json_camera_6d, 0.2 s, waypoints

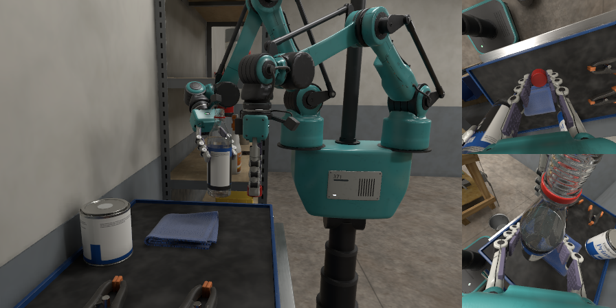R -31 0 925, 33 75 -57, -90 8 -43, 65. L 56 70 764, -1 98 21, -16 20 -97, 33. Camera 390, 1 -98 -21
{"right": {"position": [-0.031, 0.000, 0.925], "rotation": [0.277, -0.654, -0.704, -0.901, 0.079, -0.427], "gripper": 0.065}, "left": {"position": [0.056, 0.070, 0.764], "rotation": [0.986, 0.040, -0.159, -0.164, 0.204, -0.965], "gripper": 0.033}}

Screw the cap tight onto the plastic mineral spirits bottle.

{"right": {"position": [0.013, 0.036, 0.896], "rotation": [0.370, -0.665, -0.649, -0.809, 0.112, -0.577], "gripper": 0.060}, "left": {"position": [0.052, -0.008, 0.763], "rotation": [0.989, 0.036, -0.146, -0.151, 0.206, -0.967], "gripper": 0.023}}
